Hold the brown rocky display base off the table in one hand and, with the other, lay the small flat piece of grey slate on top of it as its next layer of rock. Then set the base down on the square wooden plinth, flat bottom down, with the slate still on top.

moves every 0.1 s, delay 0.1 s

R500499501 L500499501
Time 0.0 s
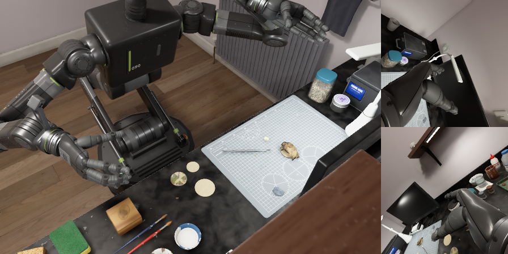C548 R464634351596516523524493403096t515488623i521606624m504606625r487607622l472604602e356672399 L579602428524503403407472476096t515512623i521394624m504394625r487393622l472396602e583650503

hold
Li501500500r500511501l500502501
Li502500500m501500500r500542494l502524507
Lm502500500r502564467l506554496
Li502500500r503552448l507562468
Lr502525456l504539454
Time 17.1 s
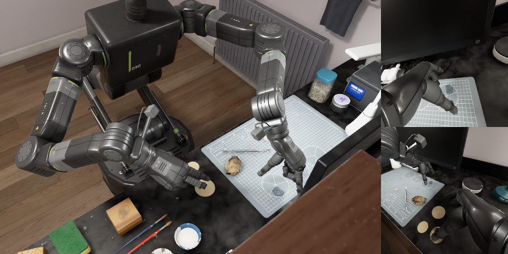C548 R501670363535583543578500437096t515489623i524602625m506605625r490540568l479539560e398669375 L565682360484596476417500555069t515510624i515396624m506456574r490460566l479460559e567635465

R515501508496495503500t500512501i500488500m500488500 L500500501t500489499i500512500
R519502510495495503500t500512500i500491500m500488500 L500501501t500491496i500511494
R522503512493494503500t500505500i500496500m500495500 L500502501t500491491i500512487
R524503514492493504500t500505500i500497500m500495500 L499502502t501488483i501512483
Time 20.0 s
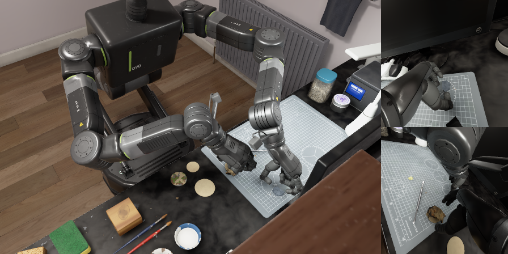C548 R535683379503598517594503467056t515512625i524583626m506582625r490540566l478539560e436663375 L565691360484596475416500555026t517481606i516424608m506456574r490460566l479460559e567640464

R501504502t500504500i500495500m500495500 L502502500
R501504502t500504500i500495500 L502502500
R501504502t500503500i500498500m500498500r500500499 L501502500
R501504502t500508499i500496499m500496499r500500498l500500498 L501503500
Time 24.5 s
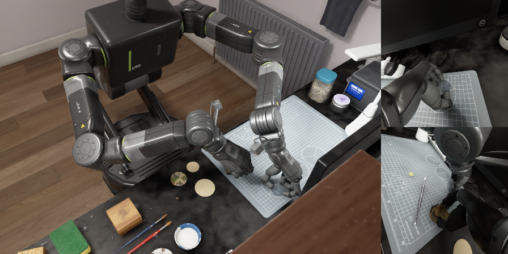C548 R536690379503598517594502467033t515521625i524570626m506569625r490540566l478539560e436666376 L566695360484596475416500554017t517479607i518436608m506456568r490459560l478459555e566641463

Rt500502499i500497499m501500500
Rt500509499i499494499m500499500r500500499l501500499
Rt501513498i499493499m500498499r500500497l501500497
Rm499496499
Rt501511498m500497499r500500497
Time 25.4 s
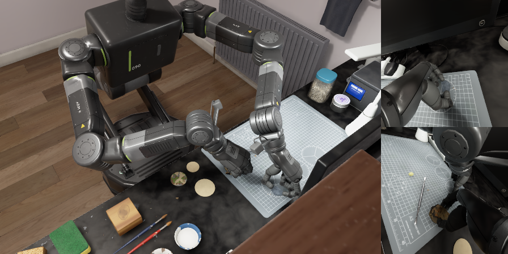C548 R536690379503598517594503465030t514523625i524568626m506568625r490540561l479539555e436666376 L566695360484596475416500555017t517479607i517436608m506456568r490459560l478459555e566641464

R500482501500514499500t502516496i499491498m500494498r500501497l501501498 L505472512494508499500
R500483501500518499500 L510469523491512499500
R501484500500519500500i499491498l500501498 L514471532490515499500
R503486498501519500500r499501498 L512474538489516499500e527497555
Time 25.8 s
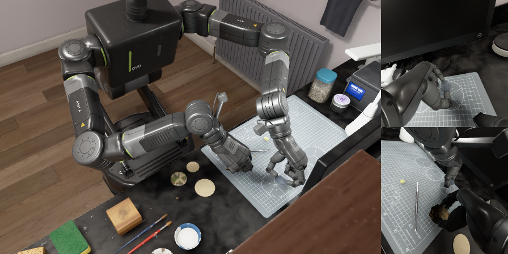C548 R536683379508598516584503446029t514523624i524567626m507568625r491541558l479540553e438663376 L570684367482593468425508566017t517479607i517436608m506456568r490459560l478459555e575639477

R505487496501519500500 L506478542489516499500e523498558
R506489494500519500500 L495482543489517499500
R508491493500519500500t503516497m499493498r500501499l500501499 L485485543489517498500
R508495492500519500500 L474489532491514499500
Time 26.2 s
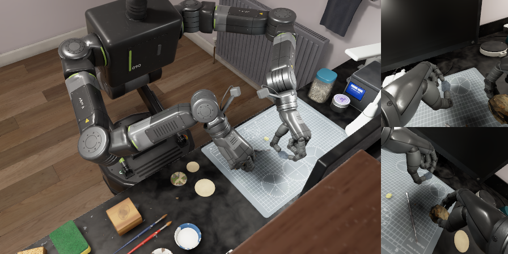C548 R539679377512598515567503426029t514524624i525567626m507568625r490541557l479541552e443659377 L569676383475588459442521579017t517479607i517436608m506456568r490459560l478459555e583639500

R509497491501518500500 L464493513494510499500t499498498
R507498492500515500500 L460496494497506500500e498502487
L464499483i501503499e496501475
L472500481t499499499e495501473
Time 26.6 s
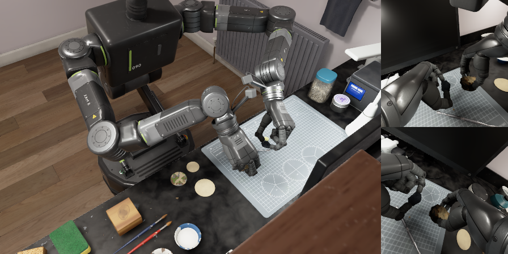C548 R542679374514598513551504414029t515524625i525568626m506567625r490542556l478542551e448658379 L556675384472586456450526583017t517478607i517436609m506456568r490459560l478459555e583640500

L480500483
Rt503516496i498490497m500494498r500501499 L487500489
hold
L498499499
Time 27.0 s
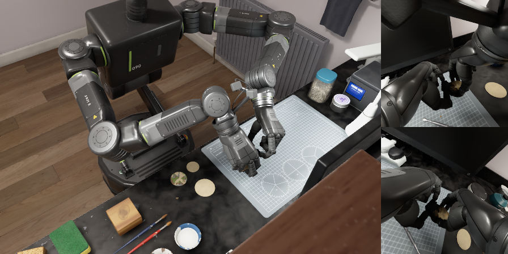C548 R542678374514598512551503414029t515523625i524567626m506567625r490543556l478542551e448658379 L550675379472586457450525583017t516478607i518436609m506456568r490459560l478459555e582641494

hold
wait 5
L498500500
hold
hold
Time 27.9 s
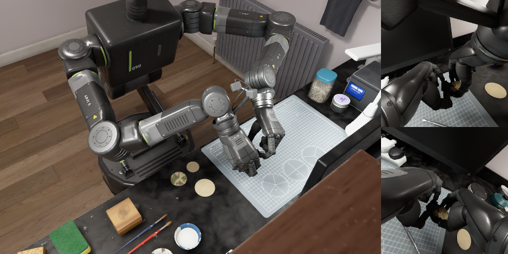C548 R542678374514598512551503414029t515523625i524567626m506567625r490543556l478542551e448658379 L550675379472585456450525583017t516478607i518436609m506456568r490459560l478459555e582641493

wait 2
L498498499
L496498498
L495498497
L494499497
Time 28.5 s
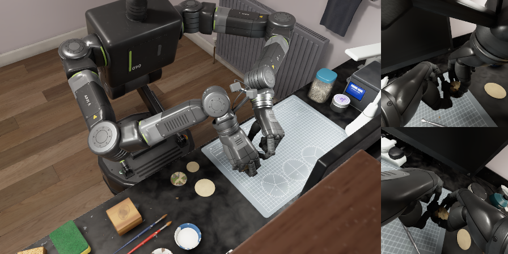C548 R542678374514598512551503414029t515523625i524567626m506567625r490543556l478542551e448658379 L549675378472585456450525583017t516478607i518436609m506456568r490459560l478459555e581641492

L495499497
L495499497
L496500498
L496502499
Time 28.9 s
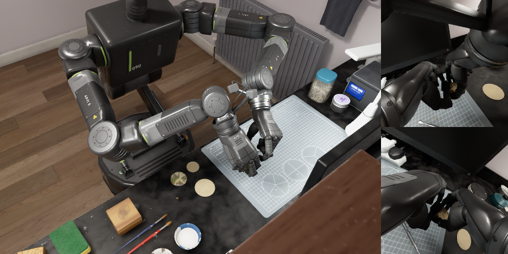C548 R542678374514598512551503414029t515523625i524567626m506567625r490543556l478542551e448658379 L548675377472585456450525583017t516478607i518436609m506456568r490459560l478459555e581641491

L498503500t501499499
L498503500
hold
hold
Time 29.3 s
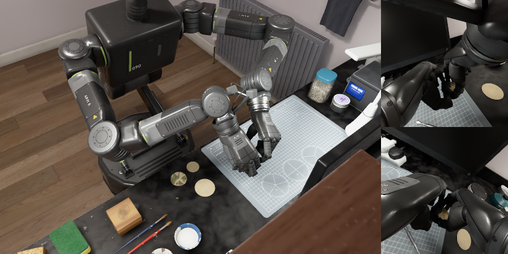C548 R542679374514598512551503414029t515523625i524567626m506567625r490543556l478542551e448658379 L547677376472585456450525583017t517479606i518436609m506456568r490459560l478459555e581642490

hold
Li500502499
Lt499500500i500501500
Lt500501500i500499500
Lt500502500i500498500
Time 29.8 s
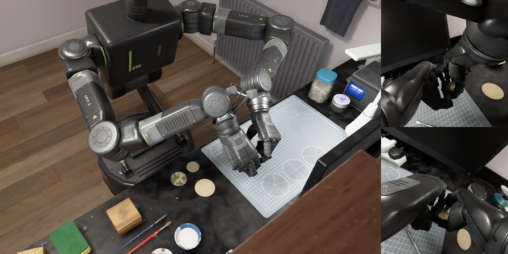C548 R542679374514598512551503414029t515523625i524567626m506567625r490543556l478542551e448658379 L547677376472585456450525583017t517479606i518436609m506456568r490459560l478459555e581642490

Lt500503500i500497500
Lt499505501i499492500m500500502r500500502l500501501
Lt499503500i499492499m500500504r500501503l500500502
Lt499500500m500500505l500500502
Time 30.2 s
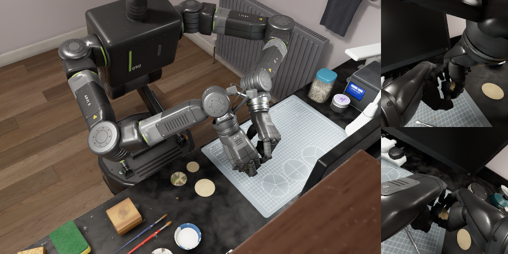C548 R542679374514598512551503414029t515523625i524567626m506567625r490543556l478542551e448658379 L547677376472585456450525583024t517483607i517430609m506456569r490459561l478460555e581642490

Lt500497499m500500504r500501503l500500502
Lt500497500
Lr500500502l500500501
Lm500500501r500500502l500500501
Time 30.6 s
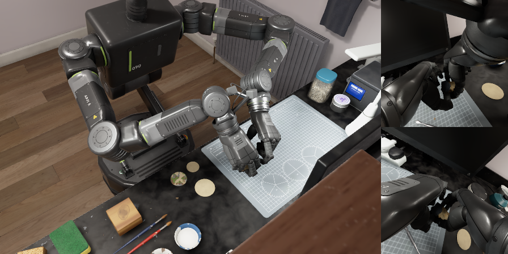C548 R542679374514598512551503414029t515523625i524567626m506567625r490543556l478542551e448658379 L547677376472585456450525583024t516480607i517426608m506456574r490460565l478460558e581642490

hold
Ll501501502
hold
Lt500503500i499497500
L501495502t499509506i498491506
L504490505t498513513i498486515
L507486510t500512515i499488515
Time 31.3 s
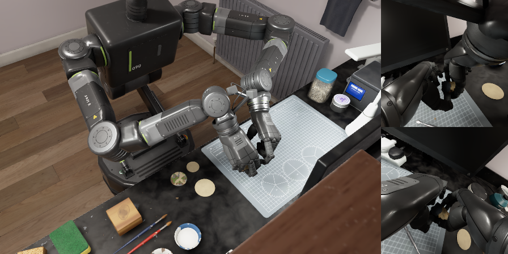C548 R542679374514598512551503414029t515523625i524567626m506567625r490543556l478542551e448658379 L548675377472586456450525583036t516488613i515417615m506456574r490460566l479461560e581642491

L507485513t499507510
L507486515498498497500
R498499500 L506487516496496495500e503496514
R494498498 L504489516495495493500t500501501
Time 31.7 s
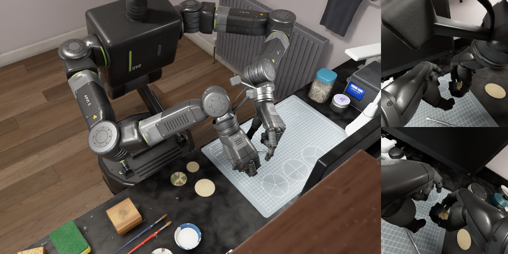C548 R542679374514598512551503414029t515523625i524567626m506567625r490543556l478542551e448658379 L551670382476585454448529581046t515494623i515411624m506456574r490460566l479461560e583640497

R488497496 L504490515495494492500
R481496492 L503492514494494491500
R474495489 L503492514494493491500
R468494486500499500500 L502492515494493491500
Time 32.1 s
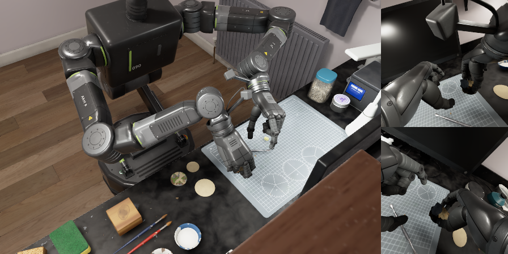C548 R536677371515598512551503414029t515523625i524567626m506567625r490543556l478542551e442658376 L554667388490583445446542573047t515496624i515411624m506456574r490460566l479461560e584641502

R462494485 L503492515494494491500
R458494482500499501500 L503492515494494491500
R456494482499498501500 L503493515494494492500
R455494481499498501500 L502493515494493492500
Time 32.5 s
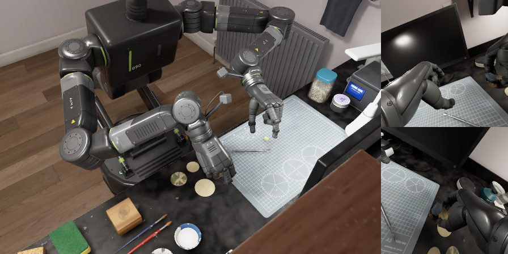C548 R520676364514598512553503415029t515523625i524567626m506567625r490543556l478542551e427658372 L556664394504578438446554564047t515496624i515411624m506456574r490460566l479461560e584643506

R455495481499498501500 L503493515494493491500
R455496481 L503492514494494491500e500502504
R456497482500499501500 L503494513495495492500e500501504
R455497481499499502500 L501495508496496495500
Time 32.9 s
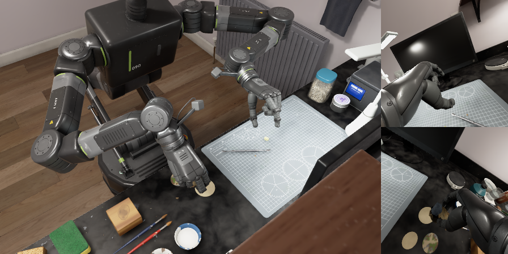C548 R502674357513599511554502416029t515523625i524567626m506567625r490543556l478542551e410658370 L558661399519572433447565555047t515496624i515411624m506456574r490460566l479461560e584644508

R455498481499498502500 L500498504
R455499481499498501500
R455499482
R455499482499499501500
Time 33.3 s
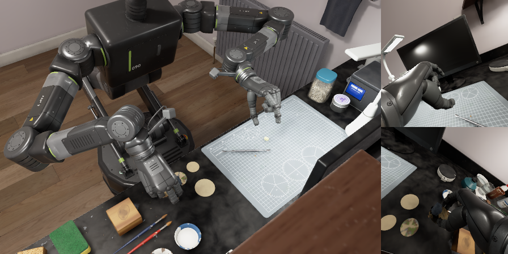C548 R484674349511599510556502417029t515523625i524567626m506567625r490543556l478542551e392657373 L558661400521570432447567553047t515496624i515411624m506456574r490460566l479461560e584644508

R456500482499498501500
R458500482499498501500
R460502483
R465503485500499501500
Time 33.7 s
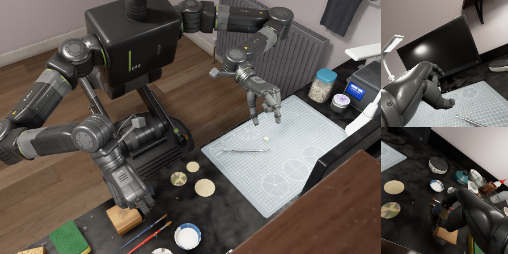C548 R467675342510599509558502419029t515523625i524567626m506567625r490543556l478542551e377654378 L558661400521570432447567553047t515496624i515411624m506456574r490460566l479461560e584644508

R471505488
R480506492
R487507495499500500500
R493505498
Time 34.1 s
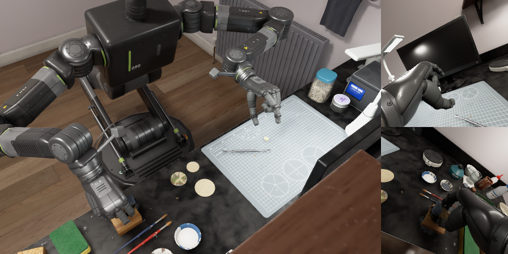C548 R458678338509599509558502419029t515523625i524567626m506567625r490543556l478542551e369653382 L558661400521570432447567553047t515496624i515411624m506456574r490460566l479461560e584644508

hold
hold
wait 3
R501498502 L501500502
hold
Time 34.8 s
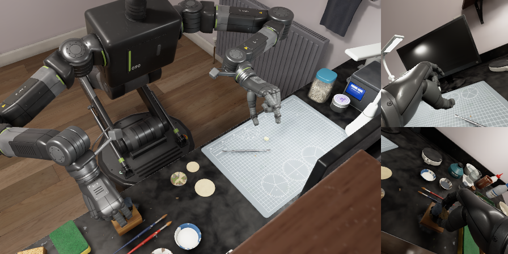C548 R458678338509599508558502419029t515523625i524567626m506567625r490543556l478542551e369653382 L558661400521570432447567553047t515496624i515411624m506456574r490460566l479461560e584644508

hold
Rt501516496i498489497m501494498
hold
hold
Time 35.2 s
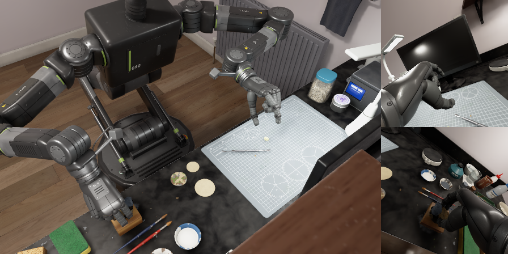C548 R458678338509599508558502419029t514523625i524567626m507567625r490543556l478542551e369653382 L558661400521570432447567553047t515496624i515411624m506456574r490460566l479461560e584645509

R500499501
R500501500
R500503499
R499503499
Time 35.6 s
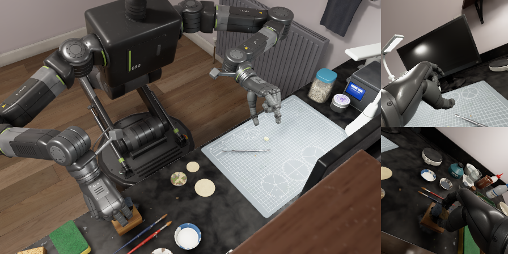C548 R458679337509599508558502419029t514523625i524567625m507567625r490543556l478542551e369653382 L558661400521570432447567553047t515496624i515411624m506456574r490460566l479461560e584645509

R499503500t503516496i498490498
R499503501
R500504501
R500503501
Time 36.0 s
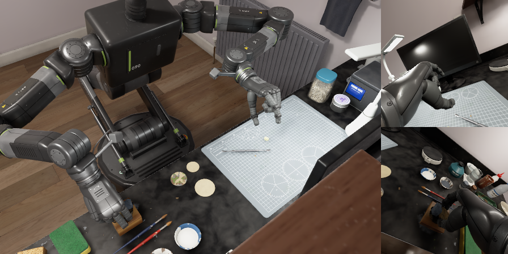C548 R458681337509599508559502419029t514523625i524567626m507567625r490543556l478542551e368654382 L558661400521570432447567553047t515496624i515411624m506456574r490460566l479461560e584645509

R500503501
R500503501
R500498501
hold
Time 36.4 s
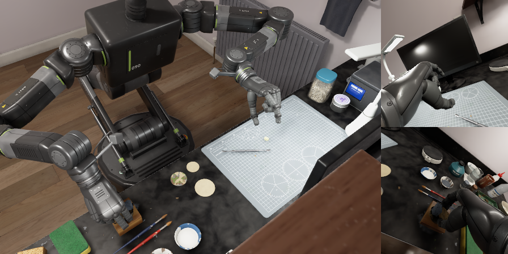C548 R458682337509599509558502419029t514523624i524567626m507567625r490543556l478542551e368654382 L558661400521570432447567553047t515496624i515411624m506456574r490460566l479461560e584645509

hold
Rt504516496
hold
hold
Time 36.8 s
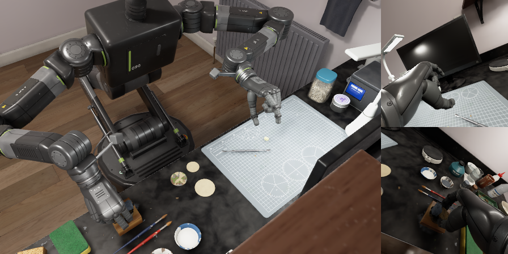C548 R458682337509599509558502419029t515523624i524567626m507567625r490543556l478542551e368654382 L558661400521570432447567553047t515496624i515411624m506456574r490460566l479461560e584645509

R500499501t502515497i498491498m499495498
Rt501507499i499496499m500498499
Rt499500500i501500500m500501500
Rt500499500i500501500
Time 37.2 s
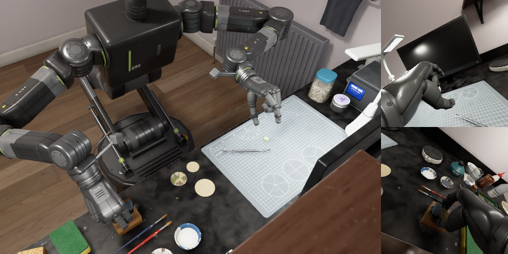C548 R458682337509599508558502419031t516522625i524568626m507568625r490543556l478542551e368654382 L558661400521570432447567553047t515496624i515411624m506456574r490460566l479461560e584645509

Rt500498500i500502500m500502500
Rt500498500i499502500m500502500
Rt500496500i500504500m500504500
Rt500491499i500510499m500509500r500499504l500498504
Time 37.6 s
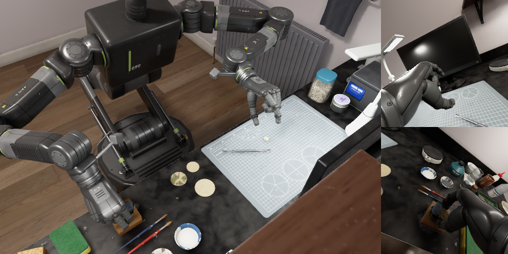C548 R458682337509599509558502419036t515520625i523571626m507570625r490543556l478542551e368654382 L558661400521570432447567553047t515496624i515411624m506456574r490460566l479461560e584645509

Rt500488500i500514499m500514500l500499503
Rt500488500i500514499m499515500r500498507l501498506
Rt500493500r500499503l500500503
Rl500500503
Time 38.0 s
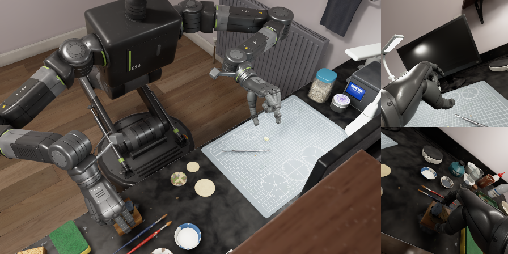C548 R458682337509599508558502419065t515507625i524586625m506586625r490541562l479540556e368654382 L558661400521570432447567553047t515496624i515411624m506456574r490460566l479461560e584645509

Rm500501500r500500502l500500502
hold
hold
Rr500500502l500500501
Rr500500502l500499501
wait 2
R500491501
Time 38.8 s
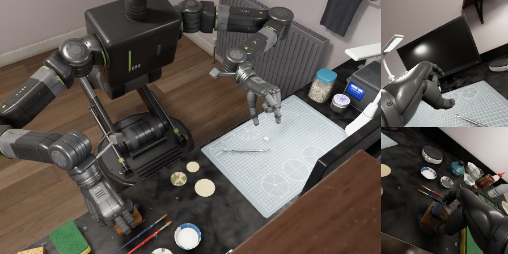C548 R458682337509599508558502419066t515506624i524587625m506587625r490541565l478539559e368654382 L558661400521570432447567553047t515496624i515411624m506456574r490460566l479461560e584645509

R500481501
R499473503497500499500
R498469505493501498500
R497470507488502497500
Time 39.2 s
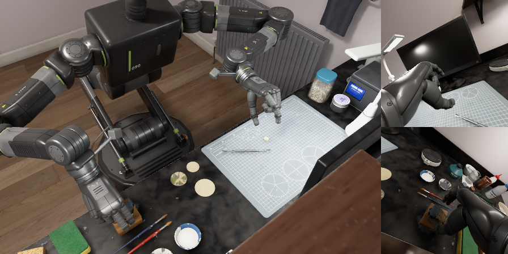C548 R458675337510599506558499419066t515506624i524587625m506587625r490541566l478539559e368652382 L559661400521570432447567553047t515496624i515411624m506456574r490460566l479461560e584645509

R497473509484502495500
R497476511481502495500
R496477512481502495500
R496477513481502494500
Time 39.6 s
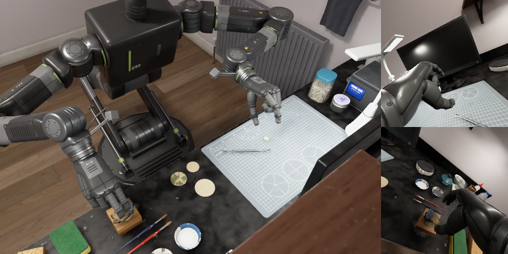C548 R457664340515597483555478420066t515506624i524587625m506587625r490541566l478539559e362649386 L558661400521570432447567553047t515496624i515411624m506456574r490460566l479461560e584645509

R495478514481502494500
R495479515481502495500
R495481515482502495500
R497486511487501496500
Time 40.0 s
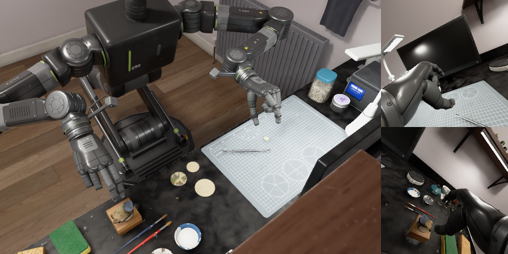C548 R455656344521588458550454427066t515506624i524587625m506587625r490541566l478539559e355645392 L558661400521570432447567553047t515496624i515411624m506456574r490460566l479461560e584645509

R498492506493500498500
hold
hold
hold
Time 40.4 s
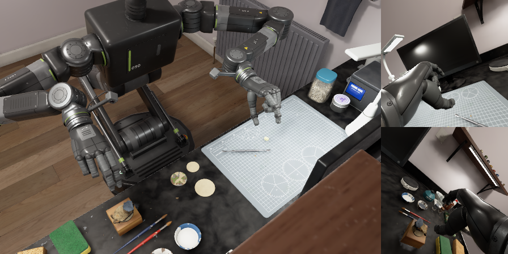C548 R454653346523584450549446432066t515506624i524587625m506587625r490541566l478539559e354644393 L559661400521570432447567553047t515496624i515411624m506456574r490460566l479461560e584645509

R500499501
hold
hold
hold
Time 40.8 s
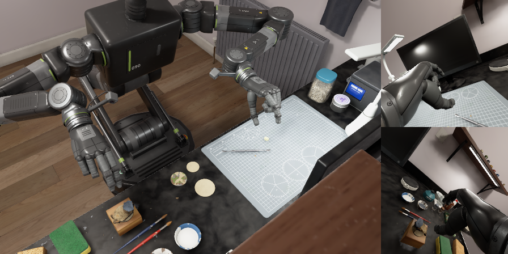C548 R454653346523584450549446432066t515506624i524587625m506587625r490541566l478539559e354644393 L558661400521570432447567553047t515496624i515411624m506456574r490460566l479461560e584645509

hold
hold
hold
hold
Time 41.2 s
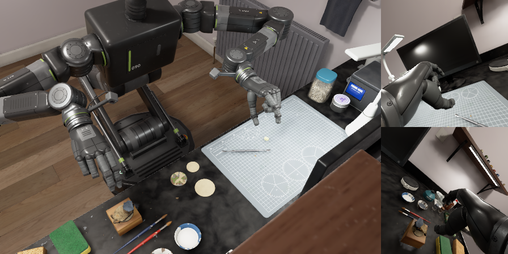C548 R454653346523584450549446432066t515506624i524587625m506587625r490541566l478539559e354644393 L558661400521570432447567553047t515496624i515411624m506456574r490460566l479461560e584645509

done
